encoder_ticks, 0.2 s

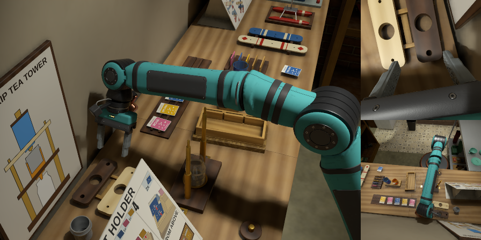R joints -35 25 77 25 82 81, 688 557 85, -27 31 -91, 76 64 -1, 73. Base. Camera -120 723 918, 67 -32 -67, -43 -90 0
1647,2333,2919,2330,2976,2967,73,0,0,2048

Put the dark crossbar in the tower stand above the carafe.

1639,2350,2905,2338,2967,2975,73,0,0,2048
